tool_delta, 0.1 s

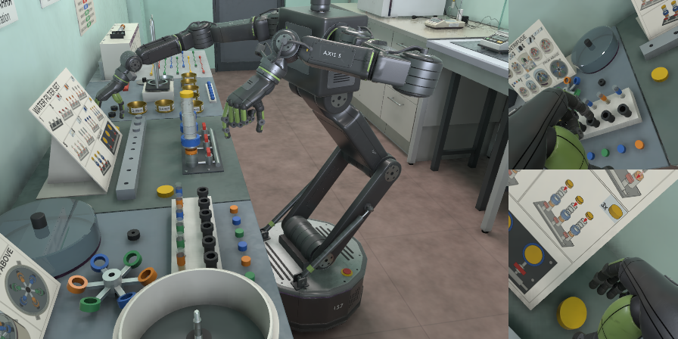R -539 570 1487, 0 100 1, -91 0 -42, 60, tips 15 9 124, 21 85 126, 4 84 126, -12 85 122, -28 87 109. L -24 396 946, 1 100 0, 91 -1 42, 46, tips 15 -5 124, 15 -88 125, 6 -44 74, -10 -40 66, -21 -38 59. Base. Camera 1409, 0 47 88, 100 -1 0

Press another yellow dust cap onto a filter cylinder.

R501500500500500500499t500500500i500500500m500500500r500500500l500500499 L500500500500500500501t500500500m500501500r500500500l500500500
